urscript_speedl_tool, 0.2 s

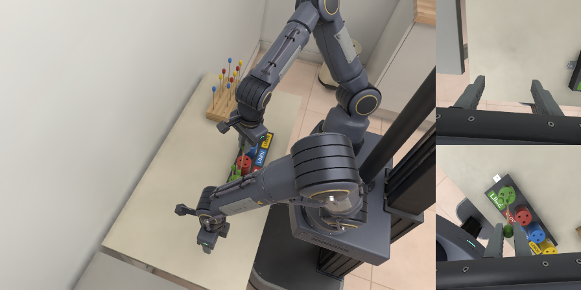R 96 740 543, -1 100 0, -60 0 80, 14. L 1 877 309, 0 100 0, 35 0 94, 70. Base. Camera 1023, 2 80 60, 100 -2 0

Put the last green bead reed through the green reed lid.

speedl(in_tool([0.004, -0.007, 0.023, 0.00, 0.00, 0.00]), a=5) # right
rq_move(232) # right
speedl(in_tool([0.000, 0.000, 0.000, 0.00, 0.00, 0.00]), a=5) # left
rq_move(93) # left
set_base([0.000, 0.000, 0.00])
